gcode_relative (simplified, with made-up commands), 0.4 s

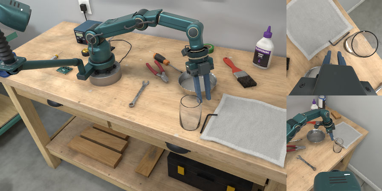R 456 -106 62, 21 -20 -96, -77 -63 -4, 21. Camera 557 -785 640, -34 70 -63, 93 36 -10

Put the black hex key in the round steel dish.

G91 G1 X31.0 Y-12.5 Z-17.5 A-7.9 B-4.5 C8.2 S21.2
